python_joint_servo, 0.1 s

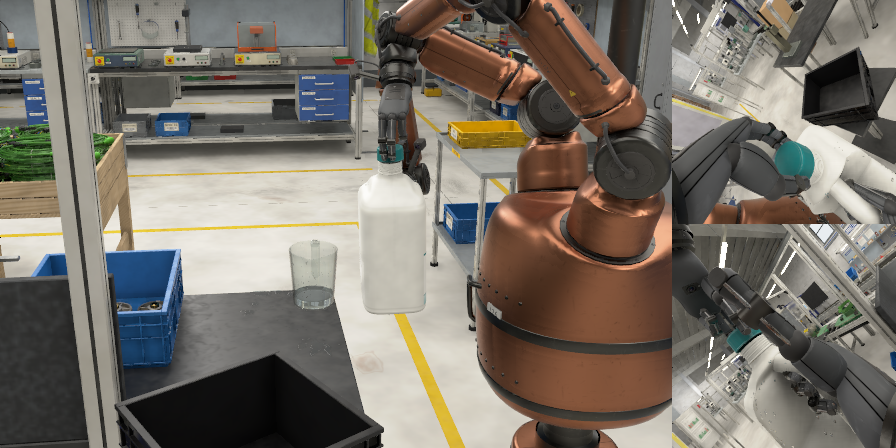R joints 9 53 -22 133 -88 -97 80, 348 -67 500, -21 97 13, 98 20 6, 17, tips 103 3 28, 17 35 65, 5 31 57, -14 25 46. L joints -29 42 26 97 -49 96 148, 373 -43 578, -5 -3 -100, -26 -97 4, 40, tips 12 -12 105, 20 -64 105, 5 -64 105, -8 -36 47. Torso joints 509. Camera 614 1250 897, -11 -94 -33, -99 11 0
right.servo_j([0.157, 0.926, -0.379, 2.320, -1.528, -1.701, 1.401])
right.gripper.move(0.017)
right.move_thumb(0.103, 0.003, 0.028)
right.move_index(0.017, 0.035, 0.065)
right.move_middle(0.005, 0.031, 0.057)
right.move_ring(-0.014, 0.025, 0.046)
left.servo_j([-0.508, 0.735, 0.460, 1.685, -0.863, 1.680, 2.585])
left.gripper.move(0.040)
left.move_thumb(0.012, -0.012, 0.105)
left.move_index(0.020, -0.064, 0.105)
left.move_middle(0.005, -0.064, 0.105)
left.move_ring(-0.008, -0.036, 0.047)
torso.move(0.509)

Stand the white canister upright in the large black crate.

right.servo_j([0.156, 0.922, -0.376, 2.325, -1.530, -1.711, 1.393])
right.gripper.move(0.018)
right.move_index(0.017, 0.035, 0.061)
right.move_middle(0.005, 0.032, 0.056)
right.move_ring(-0.015, 0.028, 0.046)
left.servo_j([-0.508, 0.732, 0.461, 1.690, -0.862, 1.679, 2.587])
left.gripper.move(0.025)
left.move_thumb(0.016, -0.046, 0.095)
left.move_index(0.018, -0.047, 0.101)
left.move_middle(0.005, -0.048, 0.100)
